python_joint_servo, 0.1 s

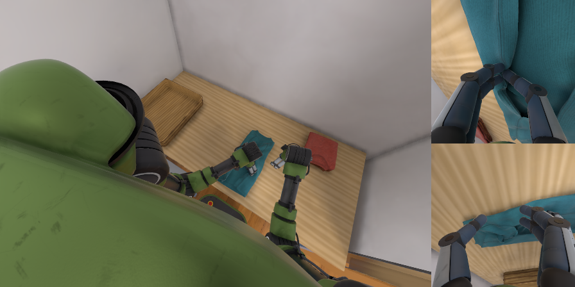R joints -17 0 113 -12 -75 -151, 504 -94 102, 1 14 -99, -98 18 2, 56, tips 0 -37 146, 12 36 147, -12 36 146. L joints -30 -4 105 -13 -98 -81, 393 -4 23, -8 -47 -88, 33 82 -47, 0, tips 0 8 146, 12 -6 147, -12 -5 148. Torso joints 658. Base. Camera 85 34 843, 38 25 -89, 55 -84 0
right.servo_j([-0.299, 0.001, 1.977, -0.202, -1.315, -2.630])
right.gripper.move(0.056)
right.move_thumb(0.000, -0.037, 0.146)
right.move_index(0.012, 0.036, 0.147)
right.move_middle(-0.012, 0.036, 0.146)
left.servo_j([-0.523, -0.072, 1.838, -0.221, -1.713, -1.416])
left.gripper.move(0.000)
left.move_thumb(0.000, 0.008, 0.146)
left.move_index(0.012, -0.006, 0.147)
left.move_middle(-0.012, -0.005, 0.148)
torso.move(0.658)
base.move(0.000, 0.000, 0.000)

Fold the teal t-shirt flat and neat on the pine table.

left.servo_j([-0.513, -0.073, 1.853, -0.221, -1.724, -1.428])
left.move_thumb(0.000, -0.017, 0.131)
left.move_index(0.012, 0.015, 0.136)
left.move_middle(-0.012, 0.017, 0.136)
